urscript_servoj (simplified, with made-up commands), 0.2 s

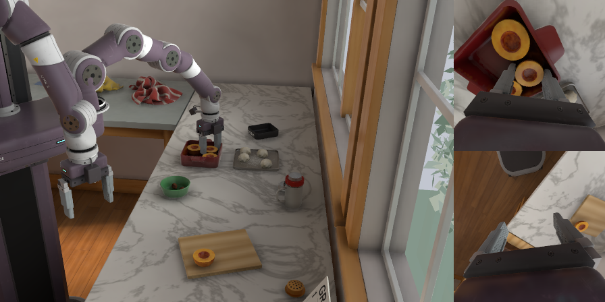R joints -36 32 10 114 0 24 36, 349 22 220, 0 0 -100, 0 100 0, 94. L joints 93 68 36 34 0 42 -98, 38 693 35, 0 1 -100, 10 99 1, 55. Torso joints 785. Base. Camera 1293 -438 854, -64 63 -44, 69 72 1
right: servoj([-0.6258, 0.5538, 0.1831, 1.9917, 0.0020, 0.4138, 0.6239])
right: rq_move(0)
left: servoj([1.6157, 1.1817, 0.6257, 0.5954, -0.0005, 0.7292, -1.7180])
left: rq_move(105)
set_torso([0.785])
set_base([0.000, 0.000, 0.0000])

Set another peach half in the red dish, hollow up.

right: servoj([-0.6262, 0.5543, 0.1829, 1.9909, 0.0014, 0.4144, 0.6248])
left: servoj([1.6134, 1.1791, 0.6312, 0.5976, -0.0034, 0.7194, -1.7135])
left: rq_move(91)
set_base([0.000, 0.000, -0.0001])
